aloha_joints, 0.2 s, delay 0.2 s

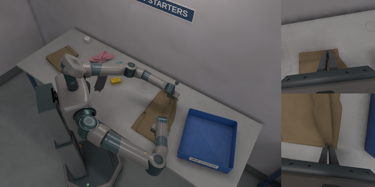R joints 74 49 -95 110 -103 82 -151, 524 -279 27, -7 -5 -100, 55 -84 0, 7. L joints 73 3 -89 51 49 -77 88, 826 63 29, 38 25 -89, 55 -83 0, 8. Torso joints 755. Base. Camera 103 -942 1565, 24 58 -78, 93 -36 2
[1.280, 0.050, -1.545, 0.887, 0.851, -1.351, 1.534, 0.06, 1.299, 0.861, -1.658, 1.926, -1.803, 1.436, -2.629, 0.05, 0.755, 0.000, 0.000, 0.000]

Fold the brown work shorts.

[1.322, 0.108, -1.519, 1.009, 0.868, -1.427, 1.554, 0.04, 1.417, 0.871, -1.611, 2.028, -1.690, 1.547, -2.558, 0.06, 0.755, 0.000, 0.000, 0.000]
